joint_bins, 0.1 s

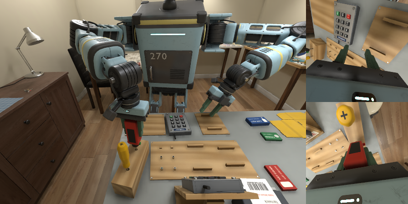R joints 115 14 -111 72 104 -74 -120, 559 -77 161, -1 1 -100, -9 -100 -1, 42. L joints 114 72 -126 136 76 -41 77, 325 215 104, 12 -46 -88, -20 86 -47, 50. Torso joints 476. Base. Camera 901 62 510, -83 -16 -53, -17 98 -3

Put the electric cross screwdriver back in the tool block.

128 128 128 128 128 128 128 74 128 128 128 128 128 128 128 117 128 128 128 128
